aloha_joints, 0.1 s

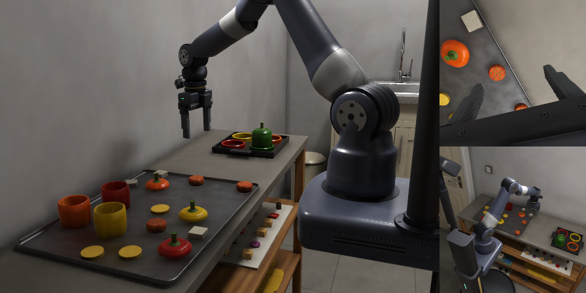R joints 21 46 70 0 64 -10, 553 -190 153, 0 0 -100, -19 -98 0, 92. Torso joints 580. Base. Camera -3 917 461, 38 -88 -28, -92 -39 -3
[0.369, 0.798, 1.226, 0.002, 1.122, -0.178, 0.84, 0.580, 0.000, 0.000, 0.000]

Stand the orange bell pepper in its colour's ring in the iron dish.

[0.266, 0.806, 1.228, 0.002, 1.113, -0.101, 0.84, 0.580, 0.000, 0.000, 0.000]
